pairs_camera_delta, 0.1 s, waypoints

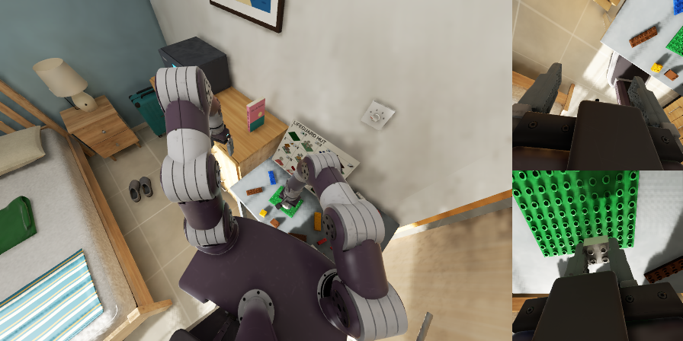R 167 184 927, 0 54 84, 81 49 -32, 31. L -160 -101 787, 0 53 85, 90 37 -23, 94. Base. Camera 937, 0 -53 -85

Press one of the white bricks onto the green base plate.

R: position x=-4 y=+9 z=+8 rotation rx=+0.4 ry=+1.6 rz=+2.5 grip=-11 | L: position x=+0 y=+0 z=+0 rotation rx=+0.1 ry=+0.0 rz=+0.0 | base forward=+0 left=+0 turn_left=+0.1
